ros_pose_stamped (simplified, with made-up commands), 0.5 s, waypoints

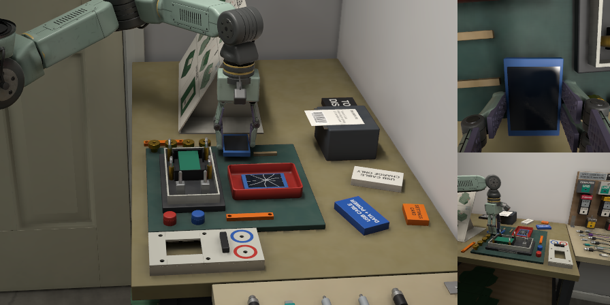R 658 -276 45, -1 0 -100, -88 47 0, 55. Camera -84 -1502 767, 45 76 -47, 87 -50 2
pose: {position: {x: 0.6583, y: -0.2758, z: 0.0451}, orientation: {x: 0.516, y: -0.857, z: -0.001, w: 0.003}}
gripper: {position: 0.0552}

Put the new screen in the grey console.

pose: {position: {x: 0.5987, y: -0.2956, z: 0.1172}, orientation: {x: 0.517, y: -0.856, z: -0.001, w: 0.003}}
gripper: {position: 0.0496}
